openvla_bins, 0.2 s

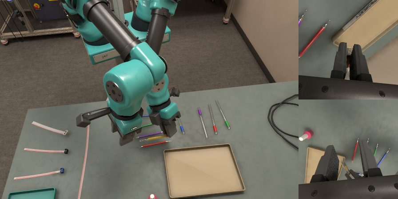R -75 94 581, -15 68 72, -53 -67 52, 38. L 69 106 705, 33 86 39, 66 9 -75, 10. Camera 719, -4 -60 -80

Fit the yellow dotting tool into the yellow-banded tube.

123 135 124 135 146 125 102 148 135 124 145 150 136 1
